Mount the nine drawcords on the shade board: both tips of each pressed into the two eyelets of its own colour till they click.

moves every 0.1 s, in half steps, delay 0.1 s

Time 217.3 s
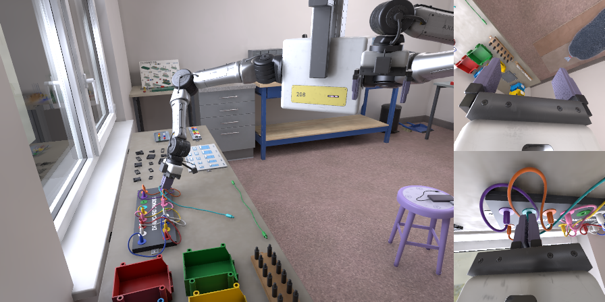C522 R426646516462589475555500417003e448549587 L589540425500600500587500450094e668514420

R506520510
R508524510502500499500
R510526510
hold
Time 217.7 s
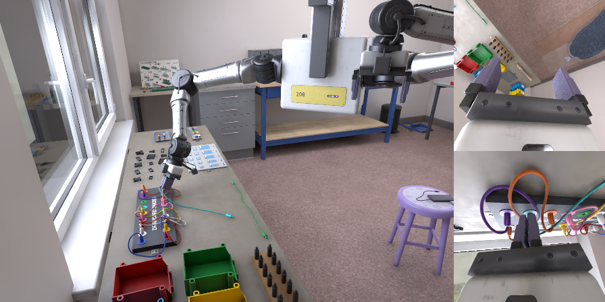C522 R426647516461588474555500417003e449549587 L589540425500600500587500450094e668514420

hold
hold
R505512503
R502504499505500495523
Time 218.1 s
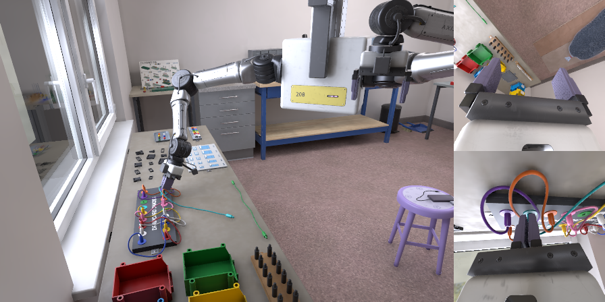C522 R426647516460588473555500417003e449549587 L589540425500600500587500450094e668514420

R500502498
hold
hold
hold
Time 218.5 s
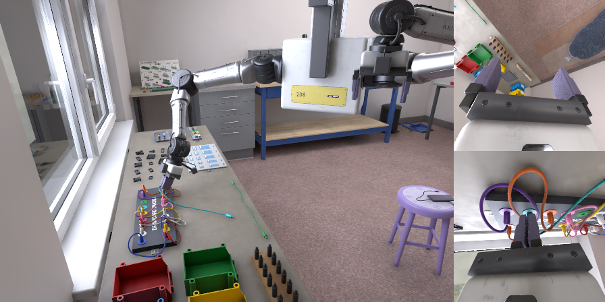C522 R426646516462589475555500417006e449549587 L589540425500600500587500450094e668514420

hold
hold
hold
R502496500
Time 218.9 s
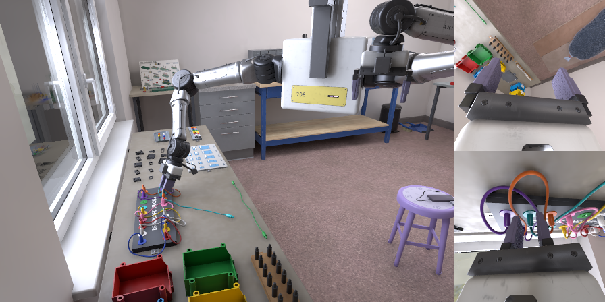C522 R426647516462589475555501417026e448549586 L589539425500600500587500450094e668514420

R511474507
R522448513
R530428521
R534424522500502498500
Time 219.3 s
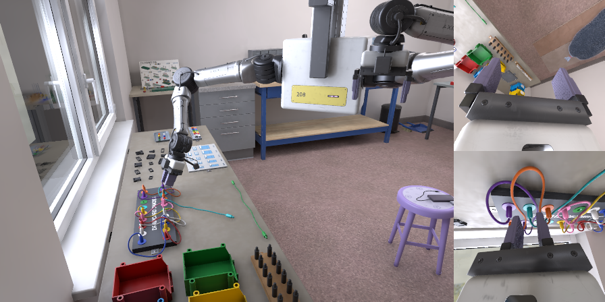C522 R429640518462589475555500417026e449547590 L589539425500600500587500450094e668514420

R529450509499508485500
R525480491500514473500
R533498473500518465500
R548500460500518465500e488500464
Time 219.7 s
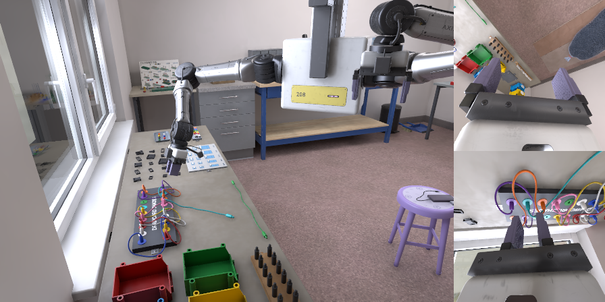C522 R435631519472593478549494413026e451542597 L589540425500600500587500450094e668514420

R563502449502520464500
R569500442502520466500
R574502439500520465500
R575502441500518463500
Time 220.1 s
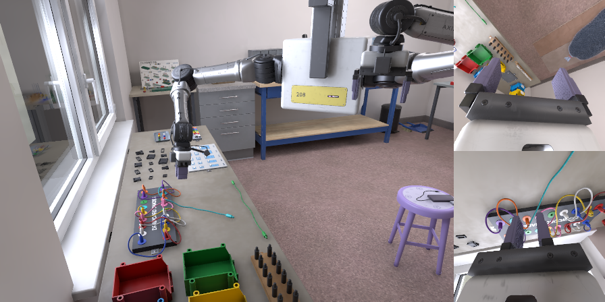C522 R448631508493598480534484407026e448543588 L589540425500600500587500450094e668514420

R575500441500518463500
R575500441500518465500
R575500441500520465500e495510441
R575502443500520463500e497512442
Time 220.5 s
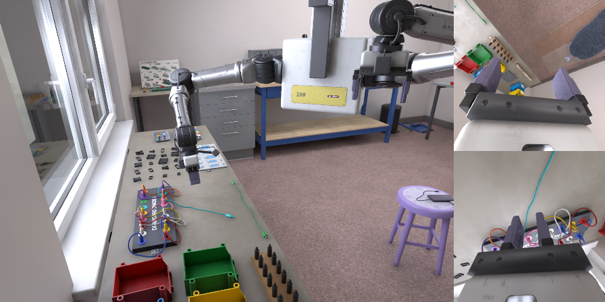C522 R464631496515597480516478404026e447547578 L589540425500600500587500450094e668514420

R566500445500518465500e501520453
R558500454500518465500e502522464
R545500465500518465500e503520476
R528500478500518465500
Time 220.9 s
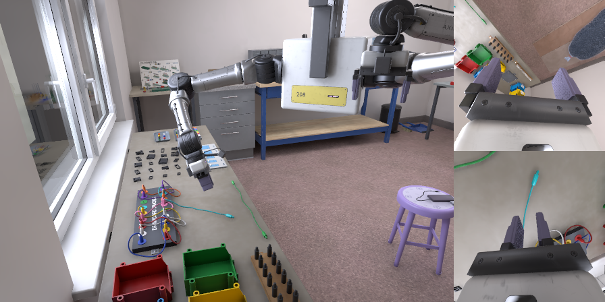C522 R477631486536590477497476403026e446550568 L589540425500600500587500450094e668514420

R512500491500520465500
R504500499500520463500
R500500500500518463500
R500500500500518465500
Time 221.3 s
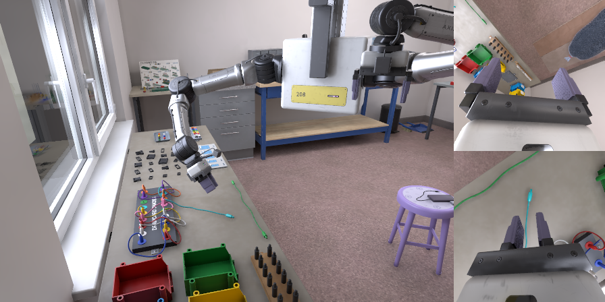C522 R479631484554579471478480405026e447554567 L589540425500600500587500450094e668514420

R500502500500520465500
R500508502502520466500
R500520502502518466500
R500532500500518465500
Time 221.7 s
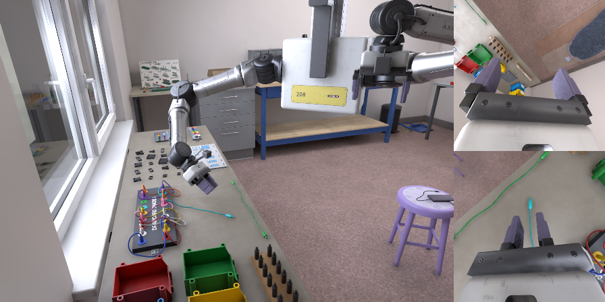C522 R479632484567564463461488409026e448559570 L589540425500600500587500450094e668514420

R502548499500520463500
R502556499499518467500
R502540500499512479500e520550501
R500516500
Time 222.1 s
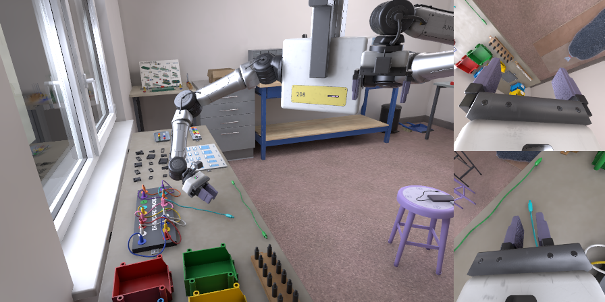C522 R479642483576546454449499414026e452569569 L589540425500600500587500450094e668514420

hold
hold
R535510481e510522492
R568522464e522546485
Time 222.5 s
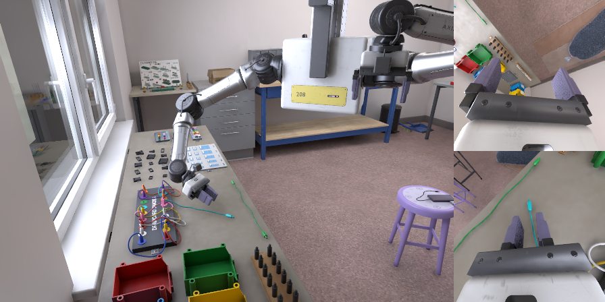C522 R479643483576545453447499415026e453573570 L589540425500600500587500450094e668514420

R577532458e526552475
R557534466
R529534480
R512532493500500500474
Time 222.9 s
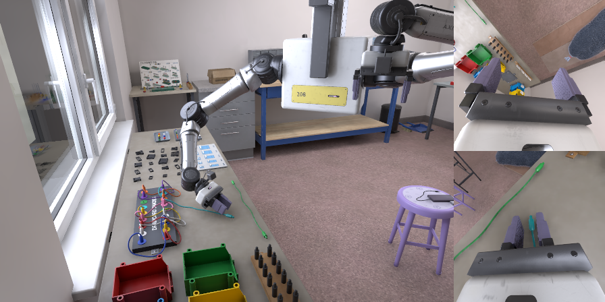C522 R493649476576545453448499415026e458581566 L589540425500600500587500450094e668514420

R504524499
R502512500
hold
hold
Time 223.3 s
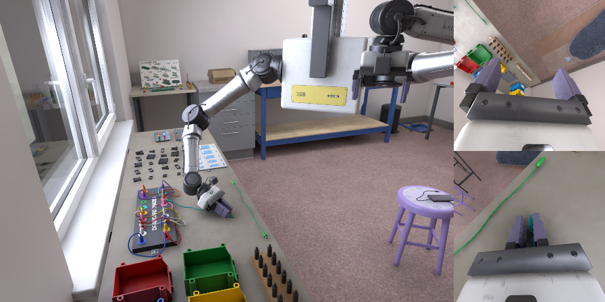C522 R494653475576545453448500415012e460585564 L589540425500600500587500450094e668514420

hold
hold
R500474498
R498444500501500504500
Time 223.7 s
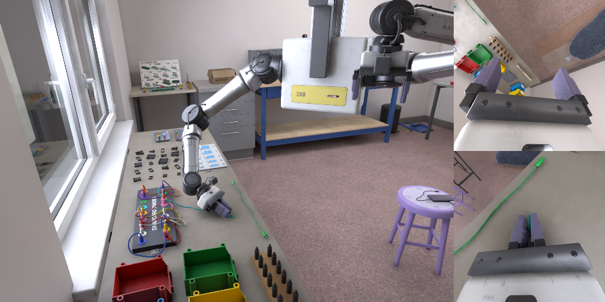C522 R494653475576545453448499415010e460585564 L589540425500600500587500450094e668514420

R488426499509500514500
R474430504516498526500
R460436505519498533500
R447444508519498535500
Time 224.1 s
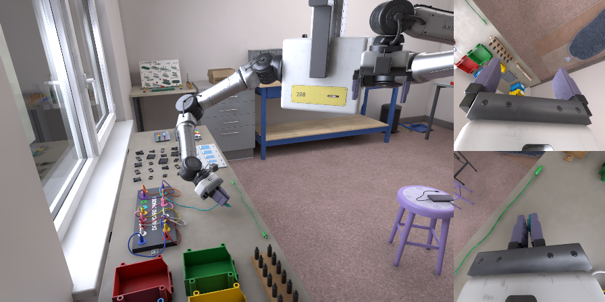C522 R491639476570558457448499414010e454573566 L589540425500600500587500450094e668514420

R429454512519498535500e473426500
R416462516521498534500
R406470515521498534500
R404476515521498536500
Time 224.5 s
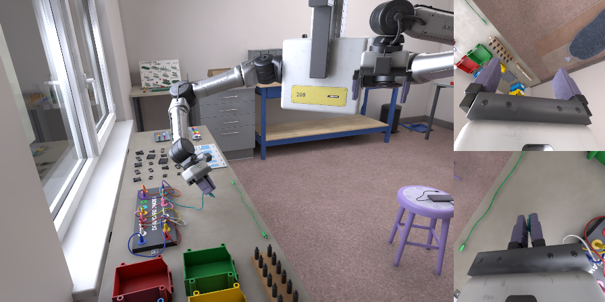C522 R476630478553578467450498414010e448558567 L589540425500600500587500450094e668514420

R404484515519498535500
R406492515521498536500
R406496515521498536500e495474485
R406498515521498536500
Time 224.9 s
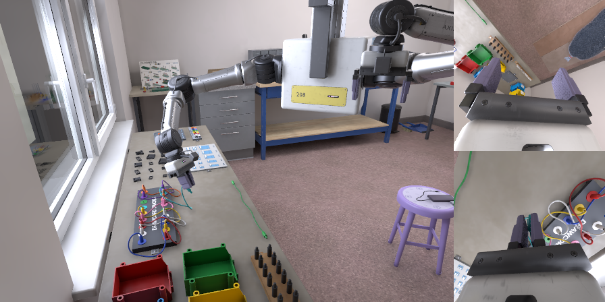C522 R456627482532593480451498413010e447552566 L589540425500600500587500450094e668514420

R406498515519498535500
R406500515519498535500
R408500516521498536500
R406500515520498537500
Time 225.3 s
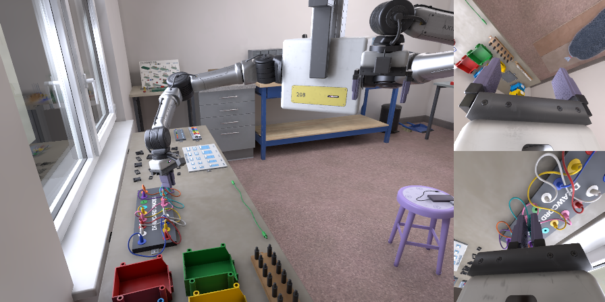C522 R437626485509599494453498412010e446548562 L589540425500600500587500450094e668514420

R411502514520498537500e501490469
R419504514519498535500
R434514509519498535500
R449528507521498536500
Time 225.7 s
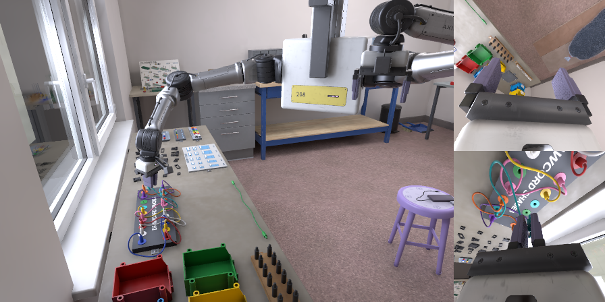C522 R419627488484598507454499411010e446547557 L589540425500600500587500450094e668514420

R469546503521498536500
R484560500517498533500
R496564499512498521500
R500558500
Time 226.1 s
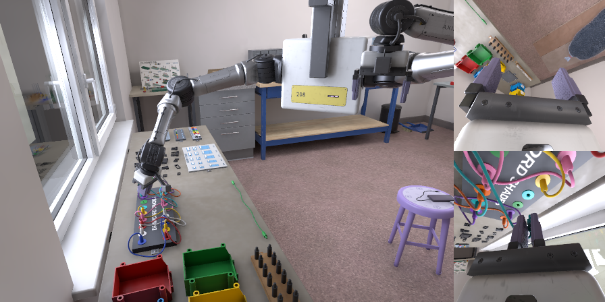C522 R413636489461590520455500411010e448551548 L589540425500600500587500450094e668514420

R500546500e510520482
R500534500
R500518500
R502508500
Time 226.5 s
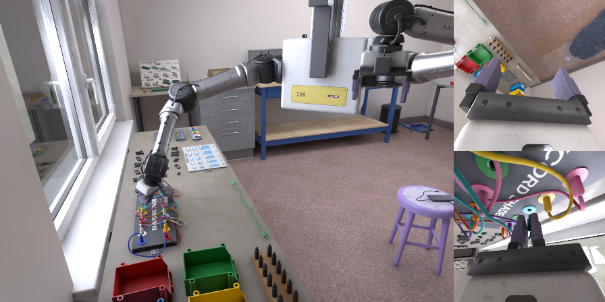C522 R412645489460589521455500411010e451556543 L589540425500600500587500450094e668514420

hold
hold
R500506498
R500514498
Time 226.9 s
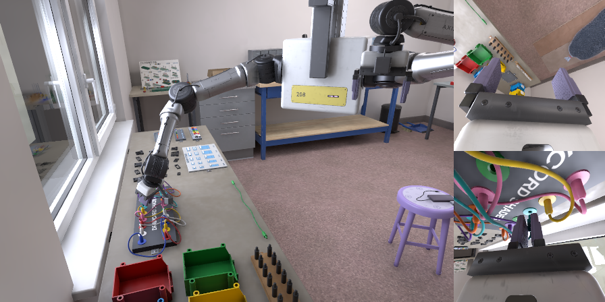C522 R413645489460589521455500411010e451557543 L589540425500600500587500450094e668514420

R500516498
R502516500
R503514503
R505518503
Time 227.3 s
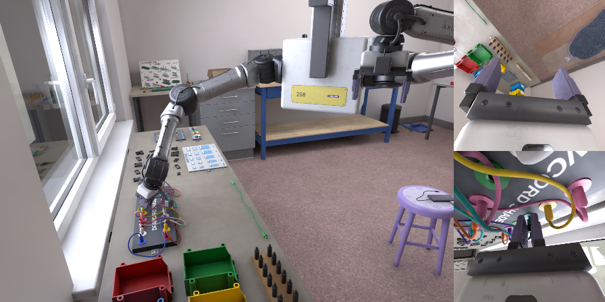C522 R413648488459589521455500411010e452559542 L589540425500600500587500450094e668514420

R507522504
R507524504
R507520504
hold
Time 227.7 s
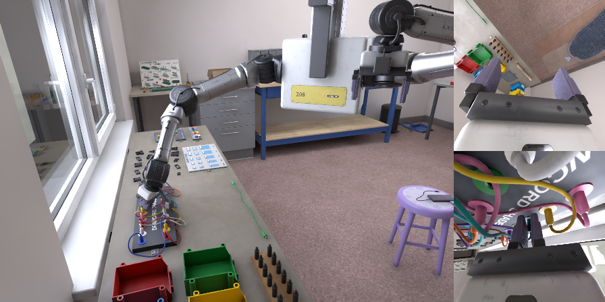C522 R413649488458589521455500411010e452560541 L589540425500600500587500450094e668514420

hold
R511524507
hold
R505514503
R501500502499500496516
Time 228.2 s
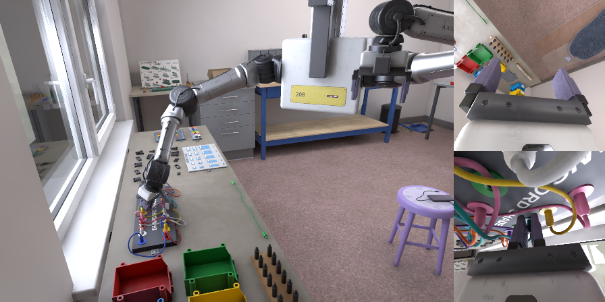C522 R413650488458588521455500411010e452560541 L589540425500600500587500450094e668514420

R500498500
hold
hold
hold
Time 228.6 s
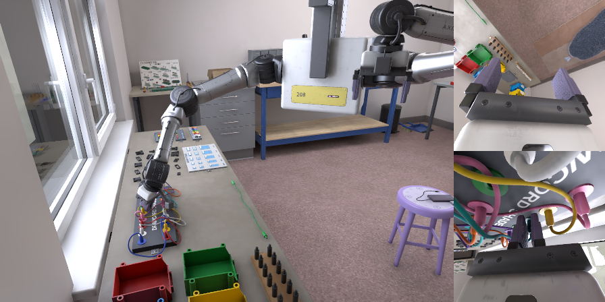C522 R413650488459589520455500411015e452560541 L589540425500600500587500450094e668514420

hold
R502496500
R512474494
R523448489e488464509
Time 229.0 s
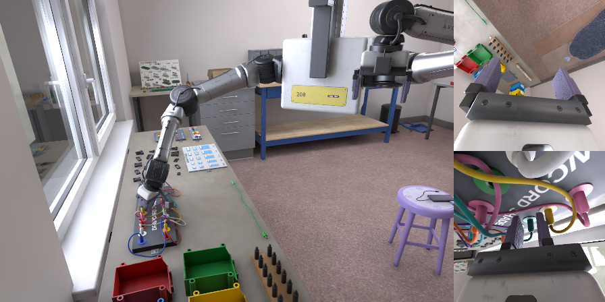C522 R413649488460589520455500411026e452560542 L589540425500600500587500450094e668514420

R533428483e485452513
R535424483502498499500
R531446491508490492500
R524476503514480483500
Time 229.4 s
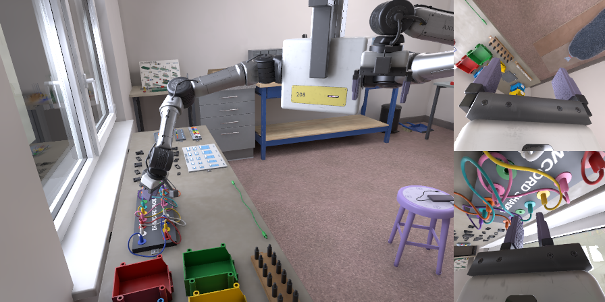C522 R420635485460589520457501410026e449552544 L589540425500600500587500450094e668514420

R532496513518474477500
R546500523520474476500
R565500531520474476500
R579500539518474477500
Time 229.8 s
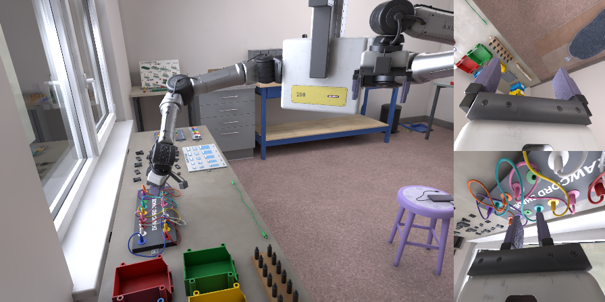C522 R427633488470592526474518405026e448549546 L589540425500600500587500450094e668514420

R591500543518474477500e494492525
R596502547518474477500e496492519
R596500545520474476500e497494514
R598502547520474476500e498498510
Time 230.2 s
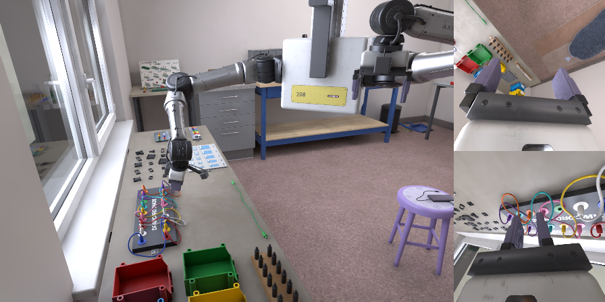C522 R446633497479592532497532405026e447548551 L589540425500600500587500450094e668514420

R598502547520474476500
R599502550520474476500
R598500547518474477500
R598500547518474477500
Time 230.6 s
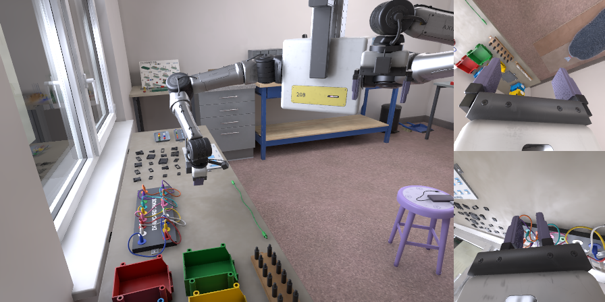C522 R466633507487590541521543412026e447548553 L589540425500600500587500450094e668514420

R598500547520474476500e506514483
R598502545520474476500e505512477
R594502544518474475500
R591500543518474477500
